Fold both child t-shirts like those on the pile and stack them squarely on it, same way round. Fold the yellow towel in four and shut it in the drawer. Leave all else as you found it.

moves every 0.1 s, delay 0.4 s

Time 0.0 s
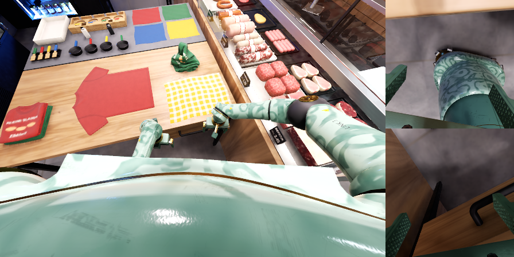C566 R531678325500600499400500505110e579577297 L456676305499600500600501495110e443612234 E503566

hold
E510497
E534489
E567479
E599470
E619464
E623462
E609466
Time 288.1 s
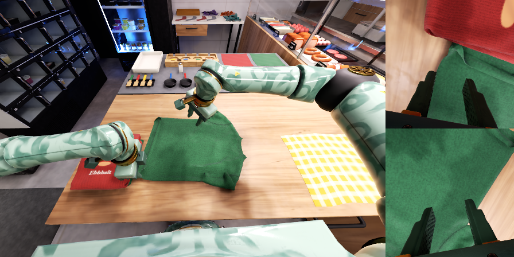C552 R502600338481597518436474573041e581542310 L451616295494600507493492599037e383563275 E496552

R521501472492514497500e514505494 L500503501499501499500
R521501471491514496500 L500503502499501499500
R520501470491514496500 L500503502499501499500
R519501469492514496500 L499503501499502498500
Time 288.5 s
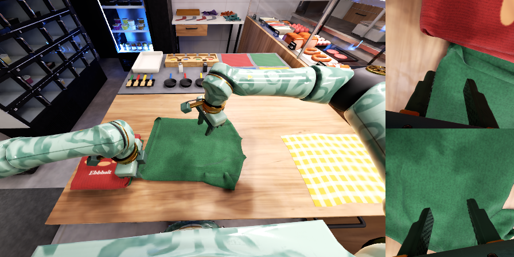C552 R511600327490599510453487587046e587541308 L450617297496600505495495600040e383564274 E496552

R519501468492515496504 L499503501498502498500
R519501468492515497500 L500503501
R518501469492513497500 L501503502499501499500
R514501474494510497500 L500502501499501499500
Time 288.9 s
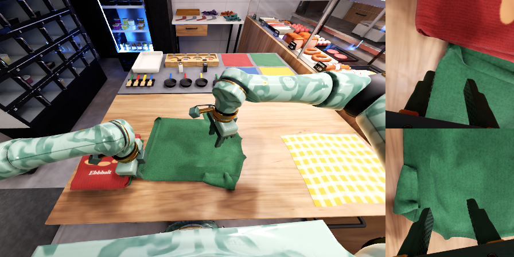C552 R521600314496600499473500596046e594542305 L450619297498600503497497600040e383565273 E496552

R509501482496508498500 L499501500
R504500491 L499500500500501500500
R501500497499501499500
L500500500500500500500
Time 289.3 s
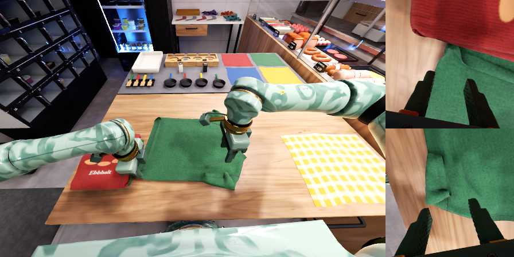C552 R529601301499599489494511599050e600545302 L450620298500600501499499600040e382566272 E496552

L500500500
R501500501500500500503
R503502504 L500500500
R505505509501500500505 L500501500
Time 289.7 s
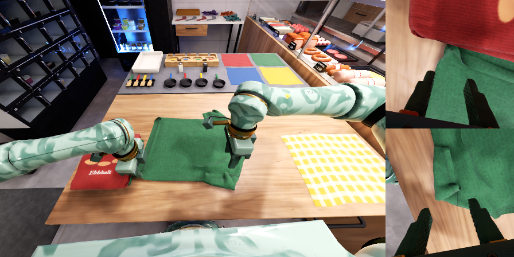C552 R530601297500599486500514599050e602546300 L450620298500600500500500600040e382566272 E496552

R507509515 L500503499
R509512520502500500505 L499503498
R510512521 L499503499
R510512521502500500506 L499504499
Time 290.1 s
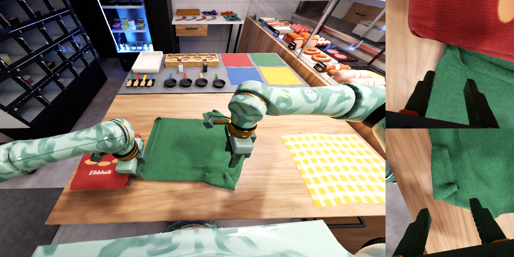C552 R531602299500599486500514599058e603546300 L450621298500600500500500600040e382566272 E496552

R509512520502500500500 L500504499
R509513520503499500506 L499504499
R510513520503500500500 L499504499
R509514519503500500508 L499505499
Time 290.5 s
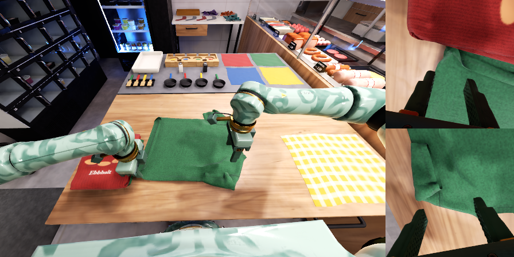C552 R535607308500599488500512599069e605546298 L449622298500600500500500600040e382567271 E496552

R509515519503500500500 L499505499
R508516519503500500508 L499506499
R508518517503500500500 L499508499
R507520514503500500500 L499509499
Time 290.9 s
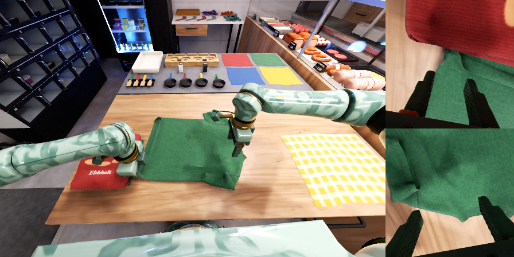C552 R539613317500600492500508600083e606548297 L449624298500600500500500600040e382568270 E496552

R506521512 L499510499
R505522510502500500500 L498511500
R504523509503500500500 L498512500
R503523507 L499513499
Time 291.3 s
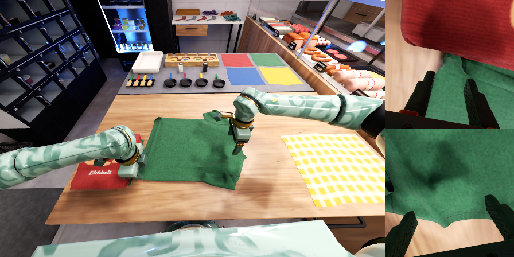C552 R543621325500600495500505600091e606551297 L449628298500600500500500600040e382570269 E496552

R502518504 L499512499
R501512502502500500500 L499509499
R501506500 L499504500
L499501500500500500503
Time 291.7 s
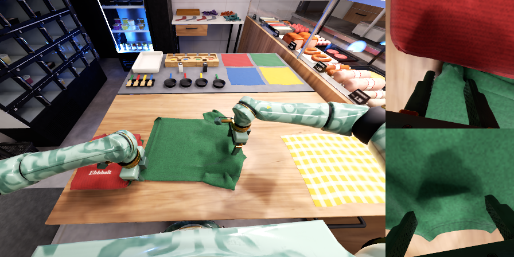C552 R545632329500600498500502600091e605555296 L448633298500600500500500600040e382572267 E496552

hold
L500501500499500500497
hold
hold
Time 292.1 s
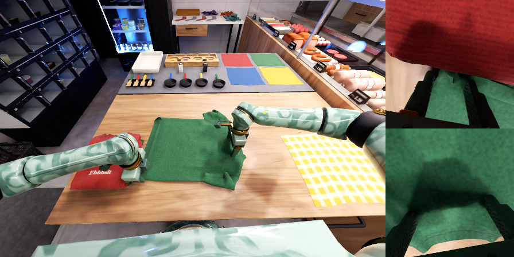C552 R545637330500600500500500600091e605559296 L448636298500600500500500600041e382574266 E496552

hold
L500498498500500500500
L502496498
L508496499500500500503
L513498499
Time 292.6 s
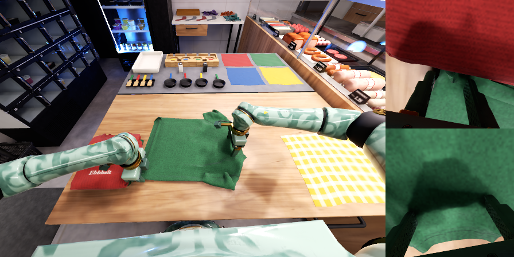C552 R545636330500600500500500600091e605558296 L448636298500600500500500600039e383574266 E496552

L510503499500500500497
L503507499e505507499
Le502506497
L499502499
